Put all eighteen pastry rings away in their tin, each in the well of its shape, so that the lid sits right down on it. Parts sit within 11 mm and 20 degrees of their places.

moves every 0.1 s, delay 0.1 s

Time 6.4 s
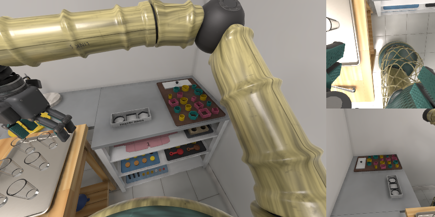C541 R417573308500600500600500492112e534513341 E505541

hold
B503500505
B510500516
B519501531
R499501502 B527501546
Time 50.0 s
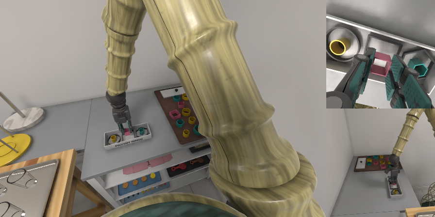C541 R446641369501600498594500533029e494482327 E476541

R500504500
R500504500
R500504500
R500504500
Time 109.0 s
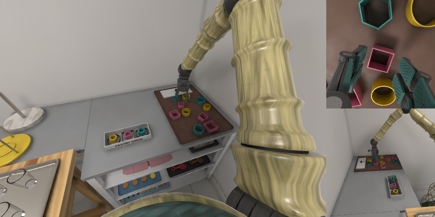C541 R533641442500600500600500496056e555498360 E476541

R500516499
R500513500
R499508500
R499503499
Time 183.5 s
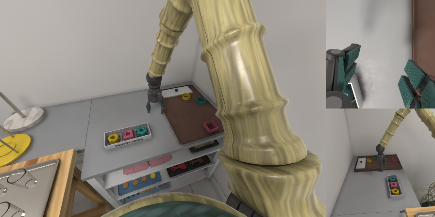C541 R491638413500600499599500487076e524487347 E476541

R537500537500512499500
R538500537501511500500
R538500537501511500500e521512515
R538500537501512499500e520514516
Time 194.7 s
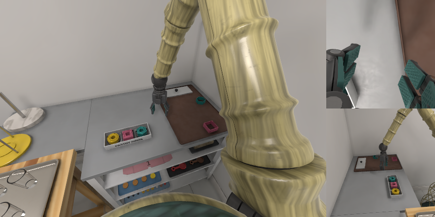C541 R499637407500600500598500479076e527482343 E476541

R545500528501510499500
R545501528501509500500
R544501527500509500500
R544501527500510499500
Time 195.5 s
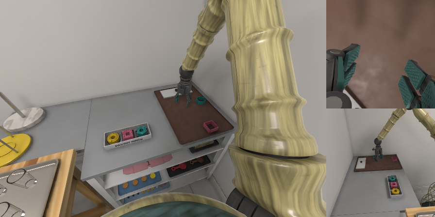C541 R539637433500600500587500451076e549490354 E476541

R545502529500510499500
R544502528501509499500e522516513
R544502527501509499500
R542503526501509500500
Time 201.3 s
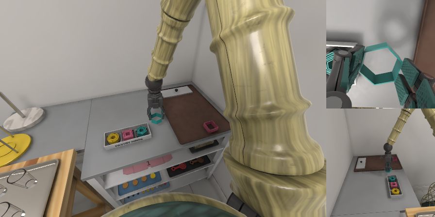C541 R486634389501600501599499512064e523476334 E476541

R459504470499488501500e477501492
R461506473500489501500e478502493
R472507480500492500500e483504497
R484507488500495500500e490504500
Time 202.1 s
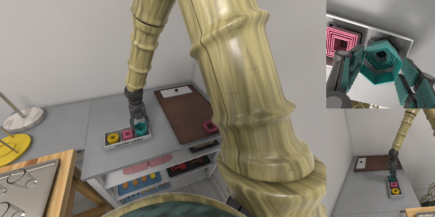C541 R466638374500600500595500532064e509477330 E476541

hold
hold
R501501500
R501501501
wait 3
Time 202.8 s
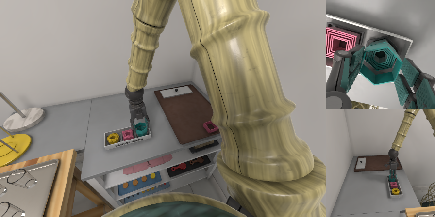C541 R466638375500600500595500532064e509477330 E476541

R499500500
R499502502
R500503503
R500503502
R500504501
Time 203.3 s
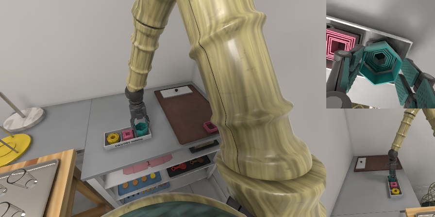C541 R466639376500600500595500532064e509478331 E476541

R500505500
R499505500
R500505499
R500505499500499500500
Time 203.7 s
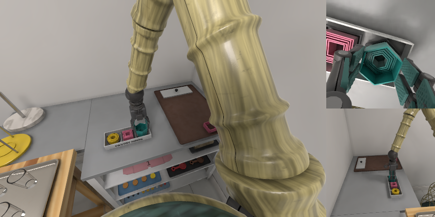C541 R466641376500600500595500532064e508479332 E476541

R500504499
R500503500
R500503499
R500503499
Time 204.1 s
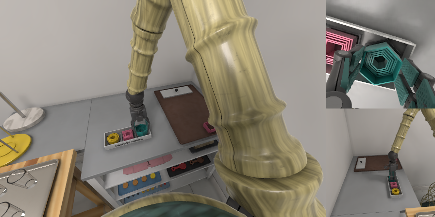C541 R466643375500600500595500533064e507481333 E476541

R500504500
R500505500
R500504500
R500503500500500500510
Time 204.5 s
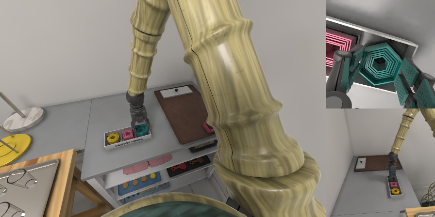C541 R466645375500600500595500533064e506482334 E476541

R500501500500500500503
hold
hold
hold
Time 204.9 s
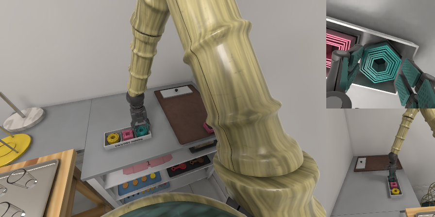C541 R466646376500600500595500533067e506482334 E476541

hold
R500493499
R502486500500501500500
R513484501500505500500
R526487502500510500509
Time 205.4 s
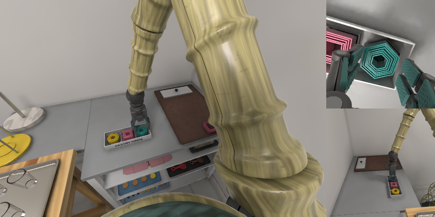C541 R467642376500600500595500531067e507480333 E476541

R537491503500515500500
R543493504500517500500
R545495504500518500500
R546497504500518499500
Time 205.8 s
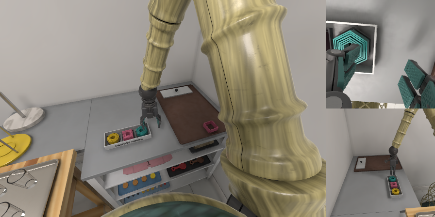C541 R487638378499600500600501505076e519474330 E476541

R545498504500518499500
R544498505500518499500
R545498504500518500500
R546499504500518500500
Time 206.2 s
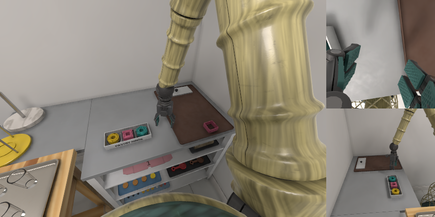C541 R505637380500600500598501480076e525472330 E476541

R545500504500518499500
R545500504500518499500
R544500504500518499500
R545500504500518499500
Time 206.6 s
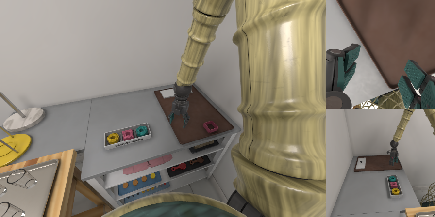C541 R525637382499600500589501454076e536471331 E476541

R545501505500518499500
R545501505500518499500
R545501504500518499500e522502504
R545502504500518499500
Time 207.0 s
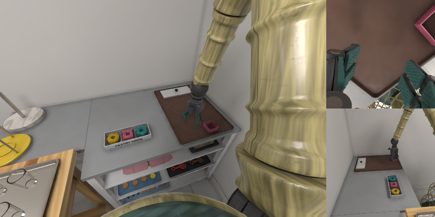C541 R545637384499600500573501431076e545471332 E476541

R545502505500518499500
R544502505500518499500
R542503505500517499500
R538504504500515499500
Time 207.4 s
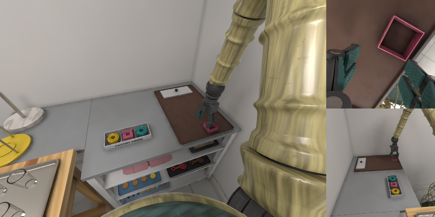C541 R566638387499600500551501414076e556473334 E476541

R529504503500511499500
R517503502500507499500
R507502500500504499500
hold
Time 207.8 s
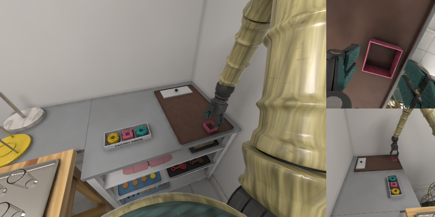C541 R577640388500600500537500407076e561475337 E476541

hold
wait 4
R499499499
hold
hold
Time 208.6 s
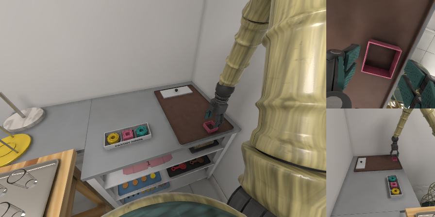C541 R577640388500600500537500407076e561475337 E476541

hold
R499504499
R499509499
R499514499
R499516500
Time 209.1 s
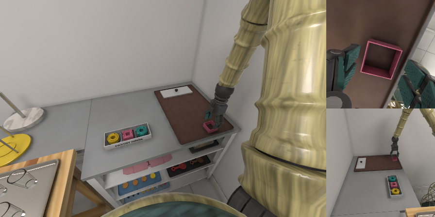C541 R577642387500600500537500407076e561476338 E476541

R499512499
R500507499
R500503499
hold
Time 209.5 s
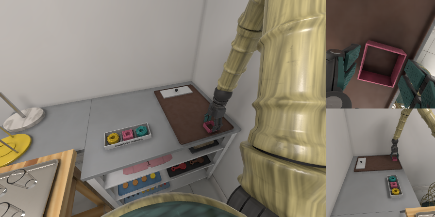C541 R576648387500600500537500407076e562480342 E476541

hold
R499499500500500500484
hold
hold
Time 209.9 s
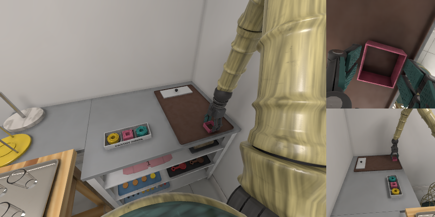C541 R576648387500600500537500407065e562480342 E476541

hold
hold
R500500500500500500496
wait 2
R500493499
R499485499
R496477499500499500500
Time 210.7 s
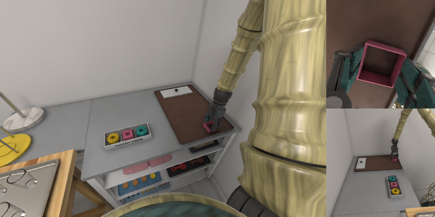C541 R576646387500600500537500407063e562478340 E476541

R490474499500497500500
R475479497500492500500
R461487495500487500500
R452492493500484500500
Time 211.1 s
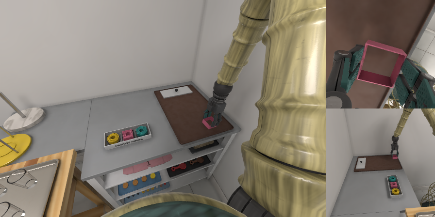C541 R568637386500600501545500411063e554471333 E476541

R449494492500483501500e480493491
R448495493500482501500e480495492
R449496493500482501500e479497493
R447497493500483501500e478498494
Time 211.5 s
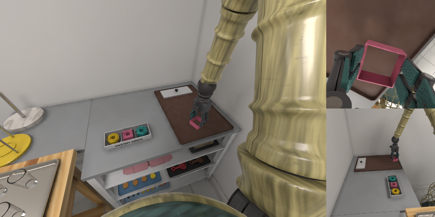C541 R549634383500600501564500423063e546469330 E476541

R448498493500483501500e479499495
R448499493500482501500e478500495
R448499493500482501500e478501496
R447499494500483501500e478501496
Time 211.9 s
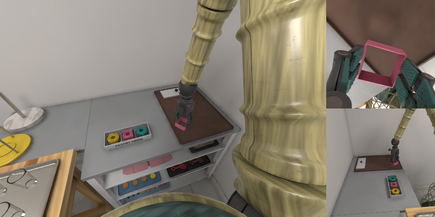C541 R523634379500600500584500446063e531468326 E476541

R447499494500483501500e479502497
R448500493500482501500e479503497
R449500493500482501500e479504498
R448501494500482501500e479505499
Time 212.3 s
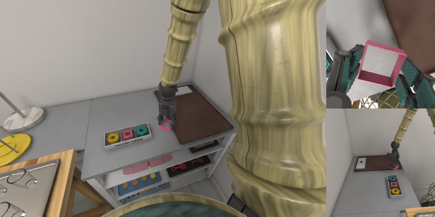C541 R502634376500600500595500467063e522469325 E476541

R447501494500483501500e479507500
R448502494500483500500e479507500
R449502494500483500500e478508500
R447503494500483501500e478510501
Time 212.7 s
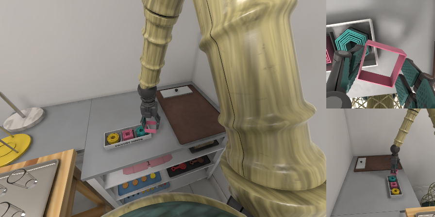C541 R476634373501600501600499497063e509473323 E476541

R448504493499483501500e478511502
R451505494499483501500
R455506494500484501500
R468507496500489501500
